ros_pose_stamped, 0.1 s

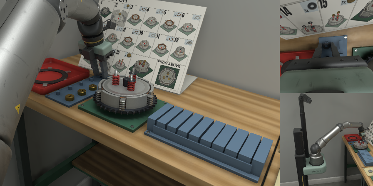R 705 367 16, 27 0 -96, 0 -100 0, 30. Camera 23 -224 372, 77 48 -43, 55 -83 7
pose: {position: {x: 0.7049, y: 0.3670, z: 0.0157}, orientation: {x: 0.991, y: 0.000, z: 0.137, w: 0.002}}
gripper: {position: 0.0302}

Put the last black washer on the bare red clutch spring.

pose: {position: {x: 0.7044, y: 0.3672, z: 0.0163}, orientation: {x: 0.990, y: 0.000, z: 0.138, w: 0.001}}
